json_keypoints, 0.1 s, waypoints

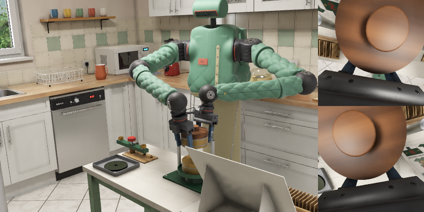R 945 99 196, -16 8 -98, 43 90 0, 63. L 830 153 196, 16 -8 -98, -42 -91 0, 63. Base. Camera 2415 627 762, -89 -39 -24, -39 92 -5
{"right": {"points": [964.7, 89.7, 314.2, 927.5, 61.8, 196.1, 962.9, 136.4, 196.2]}, "left": {"points": [811.3, 162.1, 314.3, 812.8, 115.6, 196.2, 848.0, 190.6, 196.2]}, "base": [0.0, 0.0, 0.000]}

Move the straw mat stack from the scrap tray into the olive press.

{"right": {"points": [960.6, 94.3, 285.7, 921.6, 68.6, 168.1, 955.2, 140.9, 168.2]}, "left": {"points": [815.0, 161.6, 289.8, 820.9, 114.7, 172.5, 855.1, 187.3, 172.6]}, "base": [0.0, -0.1, 0.000]}
